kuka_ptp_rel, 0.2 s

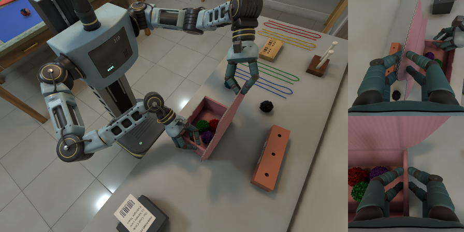R joints 66 35 -68 108 29 -84 155, 599 -108 68, 75 -1 -67, -1 -100 1, 5, tips 19 -11 131, 19 10 131, -19 10 131, -19 -11 131. L joints 89 18 -46 59 -101 82 -135, 662 54 269, 42 -59 -69, -91 -26 -33, 0, tips 19 7 131, 19 -10 131, -19 -8 132, -19 8 131. Torso joints 552. Base. Camera 719 -317 688, -35 37 -86, 80 59 -7

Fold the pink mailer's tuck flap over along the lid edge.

R: GRIP(0.0)
L: PTP_REL {A1 -1.41, A2 1.40, A3 0.27, A4 3.21, A5 -0.18, A6 -1.26, A7 -0.36}
L: GRIP(0.0)
L: SET_thumb({thumb_x 0.0, thumb_y -1.1, thumb_z -0.6})
L: SET_index({index_x 0.0, index_y 2.3, index_z -1.2})
L: SET_middle({middle_x 0.0, middle_y 1.6, middle_z -1.3})
L: SET_ring({ring_x 0.0, ring_y -2.1, ring_z -1.1})
